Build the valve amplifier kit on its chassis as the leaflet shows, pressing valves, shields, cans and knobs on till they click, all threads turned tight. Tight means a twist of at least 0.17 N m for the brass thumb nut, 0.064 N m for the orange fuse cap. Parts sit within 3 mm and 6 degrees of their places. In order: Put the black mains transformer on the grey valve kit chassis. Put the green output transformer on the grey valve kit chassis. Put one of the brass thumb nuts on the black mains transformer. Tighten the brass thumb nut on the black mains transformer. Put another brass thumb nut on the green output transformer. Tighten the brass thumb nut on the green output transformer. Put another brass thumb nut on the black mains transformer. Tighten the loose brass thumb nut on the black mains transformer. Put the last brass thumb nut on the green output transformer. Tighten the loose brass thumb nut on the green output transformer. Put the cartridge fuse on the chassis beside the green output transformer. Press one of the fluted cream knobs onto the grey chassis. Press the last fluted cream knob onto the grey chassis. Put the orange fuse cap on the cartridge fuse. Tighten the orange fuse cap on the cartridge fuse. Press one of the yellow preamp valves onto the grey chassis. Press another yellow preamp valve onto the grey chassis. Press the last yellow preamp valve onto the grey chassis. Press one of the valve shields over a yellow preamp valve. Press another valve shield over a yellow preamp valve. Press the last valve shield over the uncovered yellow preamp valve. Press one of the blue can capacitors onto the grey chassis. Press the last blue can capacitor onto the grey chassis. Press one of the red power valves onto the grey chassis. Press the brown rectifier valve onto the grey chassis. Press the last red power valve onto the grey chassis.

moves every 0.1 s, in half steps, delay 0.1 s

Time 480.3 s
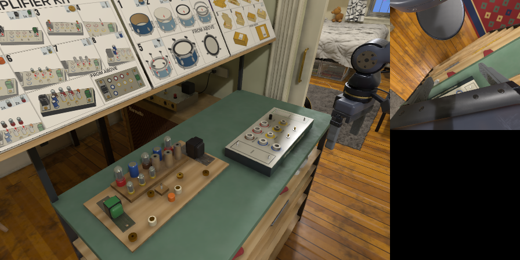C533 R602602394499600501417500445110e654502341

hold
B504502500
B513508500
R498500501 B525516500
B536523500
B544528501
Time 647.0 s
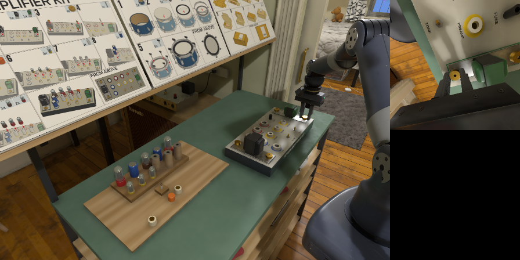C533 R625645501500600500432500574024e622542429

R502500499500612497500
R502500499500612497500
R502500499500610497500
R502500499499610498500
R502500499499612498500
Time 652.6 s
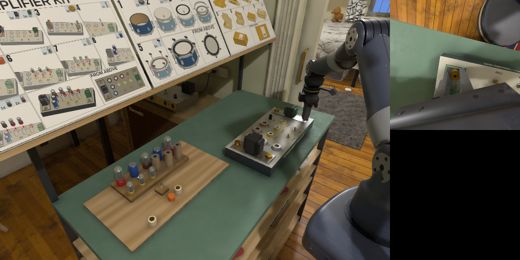C533 R625645501500600500462500407024e622542429

R502498499500612497500
R502498499500614497500
R502498499500614497500
R502498499502614499500
R502498499502612499500
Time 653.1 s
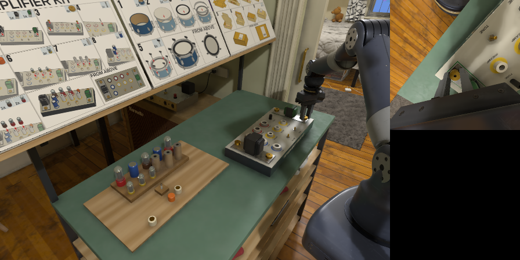C533 R625645501500600499403500477024e622542429

R502498499500612497500
R502498499500612497500
R502498499500614497500
R502498499500612497500
R502498499500614497500
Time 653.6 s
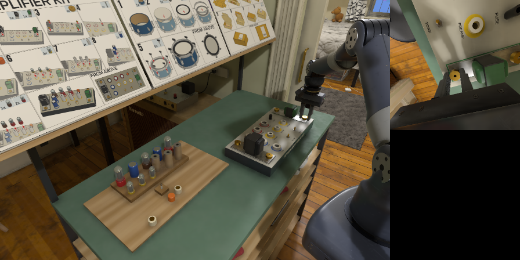C533 R625645501499600500431500573024e622542429

R502498499499612498500
R502498499499612498500
R502498499499614498500
R502498499499614498500
R502498499500612497500
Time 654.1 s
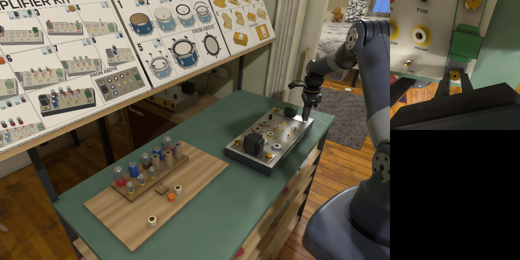C533 R625645501500600500530500595024e622542429

R503500497500612497500
R503500497499614498500
R502500499499606498500
R502500499500568497500
hold
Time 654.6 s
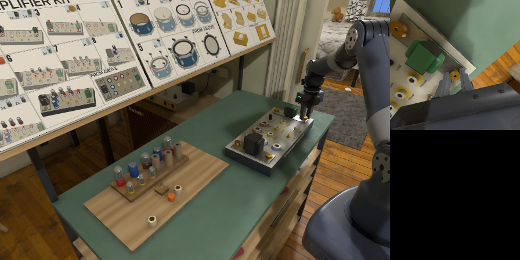C533 R625646501499600500597501524024e622542429

hold
hold
R502498499500454500510
R502498499500406500506
R500500497500388500500
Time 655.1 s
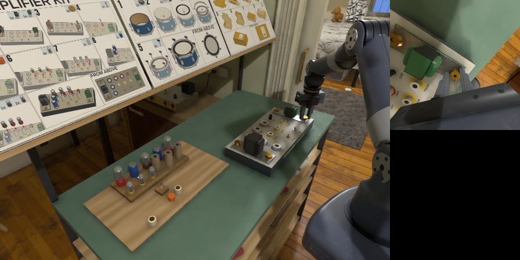C533 R625646501500600500597501526029e622542429

R500500497501388502500
R500498497501388502500
R500496497501388502500
R499498498498388501500
R500498500498386501500
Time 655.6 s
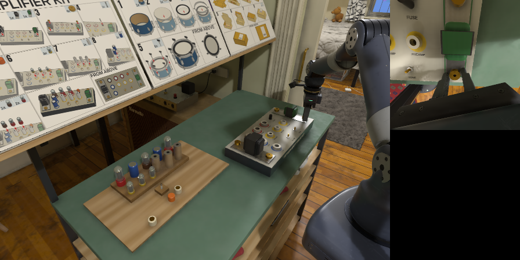C533 R626646501500600500526500597030e622542429

R502500499501386502500
R500498497501386502500
R500498497500388500500
R499498498498386501500
R500498497498388501500
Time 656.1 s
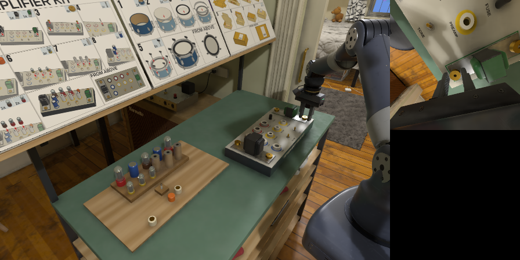C533 R626646501500600500421500562030e621542429

R502498499501388502500
R502498499501386502500
R500498497498388501500
R499498498498388501500
R500500500501386502500
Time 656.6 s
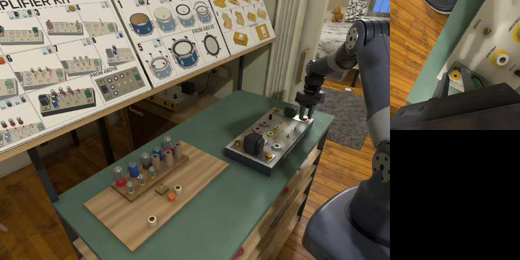C533 R626645501500600500404500473030e622542429

R502500499501386502500
R500498497500386500500
R500498497500388500500
R499498498501386502500
R502498499500388503500
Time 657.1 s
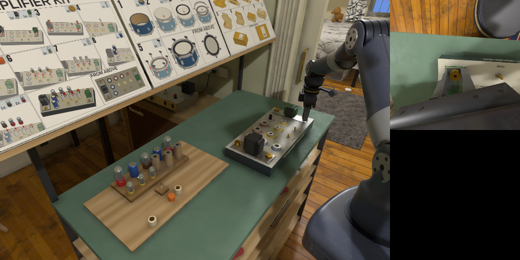C533 R625646501500600500476500403030e621542429

R502498499498388501500
R500498497500388500500
R499498498501386502500
R499498498501388502500
R502500499501394502500
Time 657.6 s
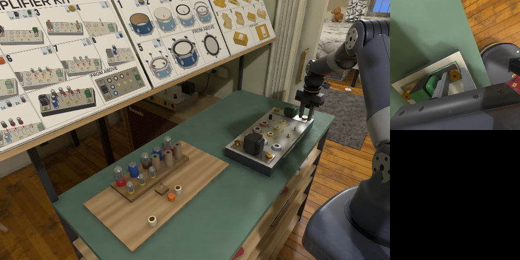C533 R625645501500600500572500431030e621542429

R500498497500434500500
R500498497500476500500
hold
hold
R502498499500548500482
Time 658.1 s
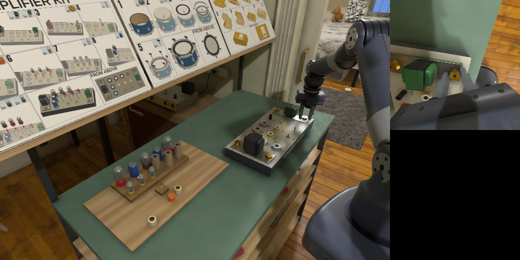C533 R625646501500600500597500476030e621542429

R502498499500594500500
R500500497500612500500
R500500497500614497500
R502500499499612498500
R502500499499612498500
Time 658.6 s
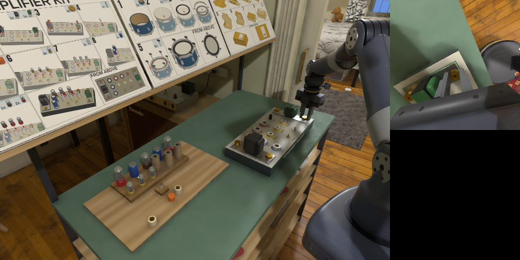C533 R625646501500600500553500415023e621542429

R502500499499614498500
R502500499500614497500
R502500499502614499500
R502500499502612499500
R502500499500612500500
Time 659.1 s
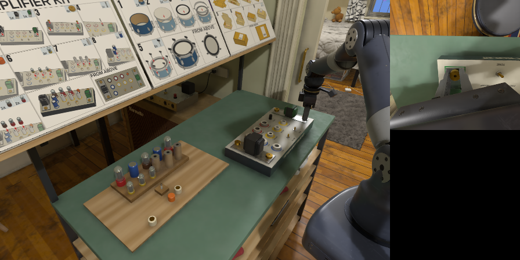C533 R625646501500600500444500417023e622542429

R502500499499614498500
R502500499500614497500
R502500499500612497500
R502500499500610497500
R502500499500612497500
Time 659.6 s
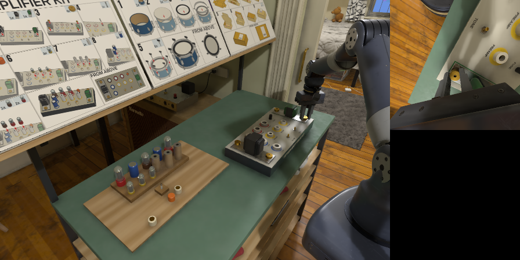C533 R625646501500600500400500508022e622542429

R502500499500614497500
R502500499500614497500
R502500499500612497500
R502500499499612498500
R502500499499614498500
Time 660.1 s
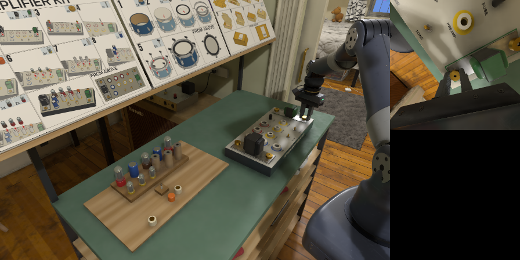C533 R625646501500600500448500586022e621542429

R502500499499614498500
R503500497499614498500
R503500497499614498500
R503500497499612498500
R503500497499612498500
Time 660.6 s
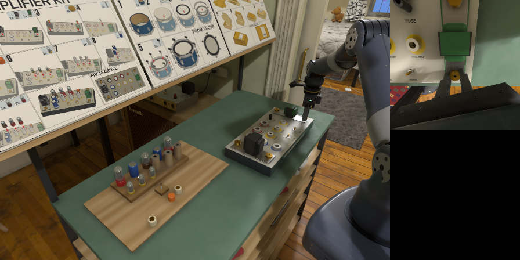C533 R625646501499600500558500581022e622542429

R503500497499612498500
R503500497499604498500
R503500497499568498500
R503500497499524498500
hold
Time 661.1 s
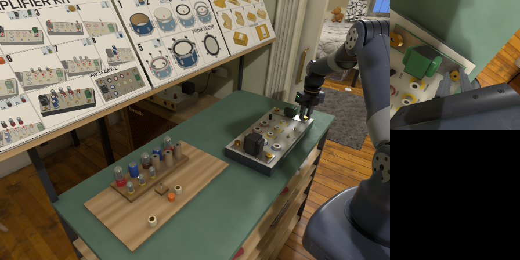C533 R625646501499600500599501515022e622542429

hold
R503500497499452498510
R503500497499406498508
R503500497500388500500
R499498498501384502500
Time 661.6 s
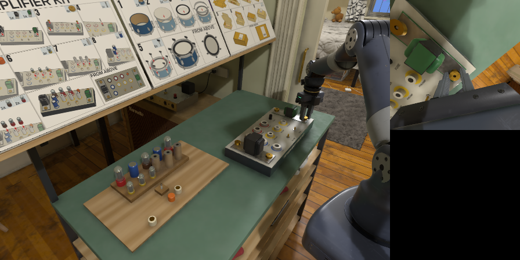C533 R626646501500600499585500553030e622542430

R499498498501386502500
R499498498500386500500
R500498497500388500500
R500498497498386501500
R500498497500388503500
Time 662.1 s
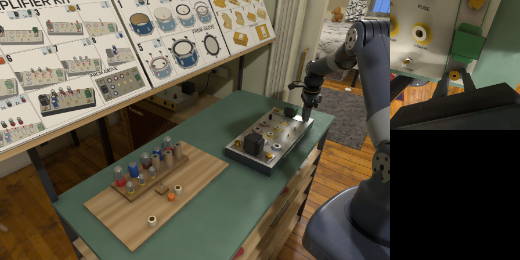C533 R626646501500600500505500600030e621542429

R500498500500386503500
R502498499501386502500
R500498497500388500500
R500498497500388500500
R499498498500388503500
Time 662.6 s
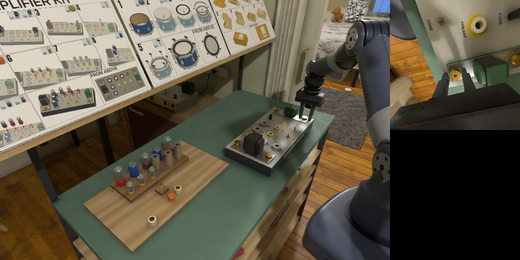C533 R626646501500600500415500553030e622542429

R500498497500386503500
R502500499500388500500
R500500500500388500500
R499498498501388502500
R500498497501386502500
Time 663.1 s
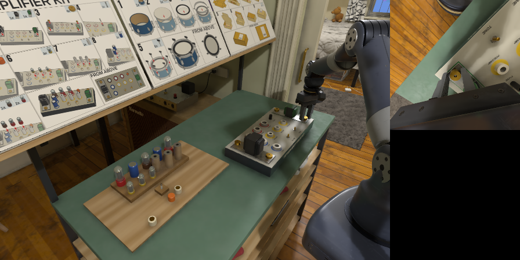C533 R626646501500600500411500454030e621542430

R500498497500386500500
R502498499498388501500
R500498500498388501500
R502498499501386502500
R500498497501386502500
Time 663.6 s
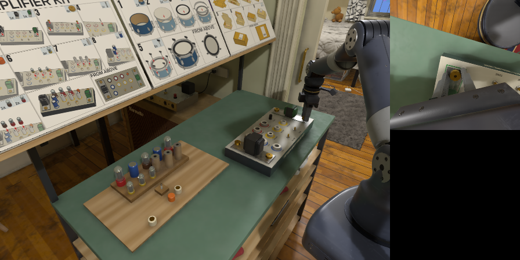C533 R626646501500600499497499400030e622542430

R500498497501388502500
R499500498500388500500
R499498498500388500500
R500498497498396501500
R502498499500432503500
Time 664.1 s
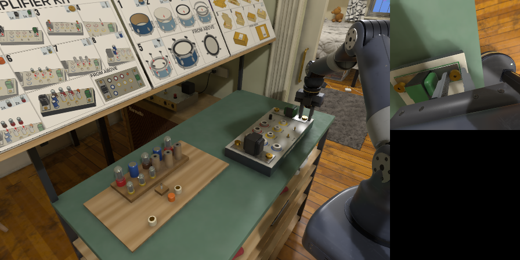C533 R625646501500600500585500447030e621542430

R502500499501476502500
hold
hold
R499498498500546500482
R500498497499594498500
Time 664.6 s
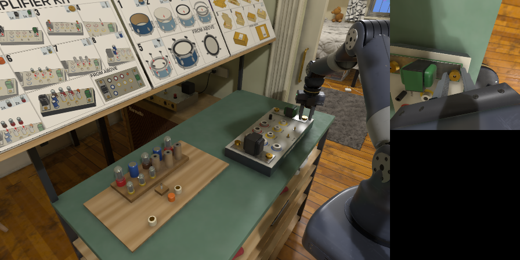C533 R626646501500600500597500475030e622542429

R500498497500612497500
R502498499500612497500
R502498499500614497500
R502498499499614498500
R502498499499612498500
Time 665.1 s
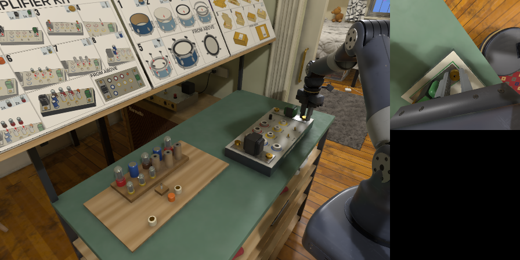C533 R625646501500600500524500403022e622542430

R502498499500612497500
R502498499500612497500
R502498499500614497500
R502498499499612498500
R502498499500614497500
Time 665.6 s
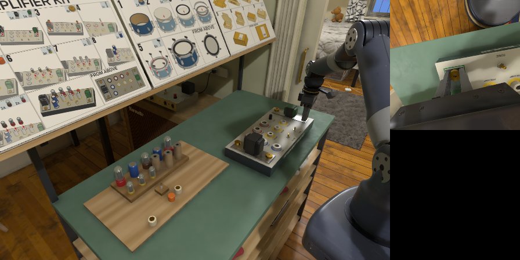C533 R625646501500600500436500423022e621542429

R502498499500614497500
R502498499502614499500
R502498499502614499500
R502498499500614497500
R502498499500612497500
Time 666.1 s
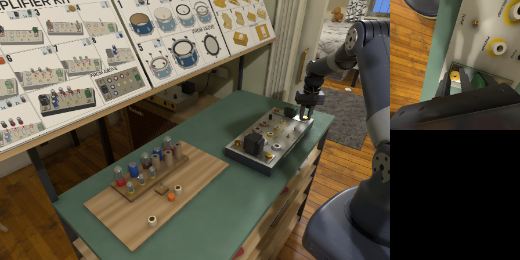C533 R625646501499600500402499519022e622542430

R502498499500612497500
R502498499500612497500
R502498499500614497500
R502498499500614497500
R502498499499614498500
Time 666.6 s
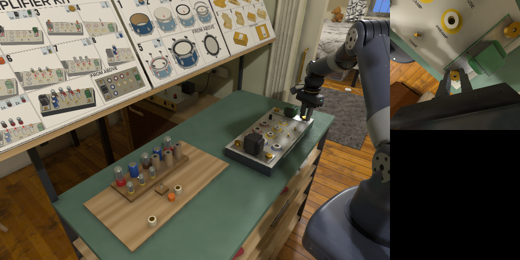C533 R625646501499600500467500594022e622542429

R502500499499614498500
R502500499499612498500
R502500499499612498500
R502500499499614498500
R502500499499614498500
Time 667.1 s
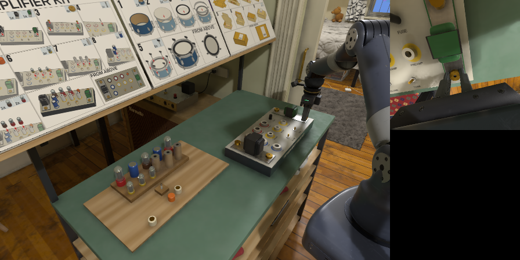C533 R625646501499600500566500575022e622542429

R502500499499604498500
R502500499499566498500
R502500499499526498500
hold
hold
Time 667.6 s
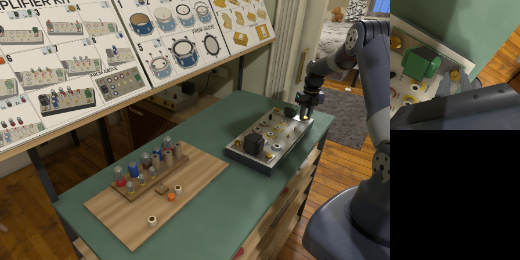C533 R625646501499600500599501513022e622542430

R502498499500452500510
R502498499500406500508
R502500499500388500500
R500500497500386500500
R500498497500388500500
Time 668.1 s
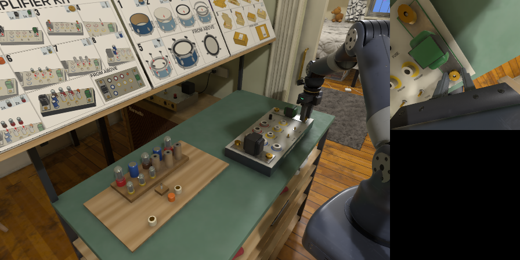C533 R626646501500600500578500563030e622542430

R500498497500390503500
R499500498500390503500
R500500497500388500500
R500498497500388500500
R499498498500386503500
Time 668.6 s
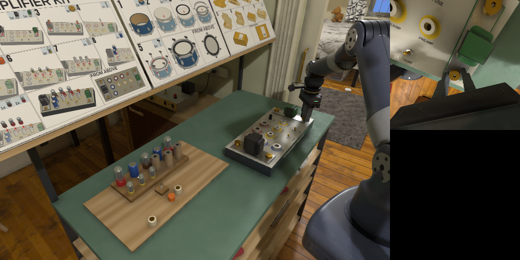C533 R626646501500600500486500599030e621542430

R500498500500386503500
R502498499500388500500
R500498497500388500500
R500498497500390503500
R500498497500388503500
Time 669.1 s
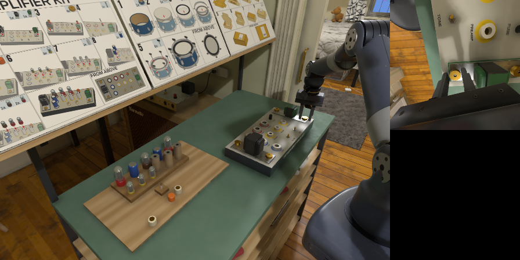C533 R626646501500600500407500537030e621542430

R502498499500388500500
R499498498500388500500
R499498498501386502500
R500500497501388502500
R502498499500388500500
